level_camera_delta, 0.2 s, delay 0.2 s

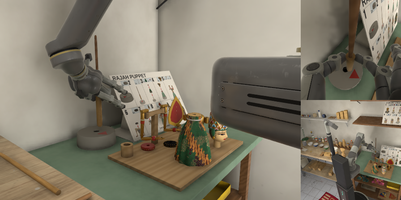R -203 158 874, 13 60 79, 99 0 -16, 16, tips 0 -22 175, 30 99 175, 0 17 178, -30 99 175. Base. Camera 347, 0 19 98, 100 0 0

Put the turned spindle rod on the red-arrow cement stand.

R484518505499500500486t500511496i500500500m500483493r500500500
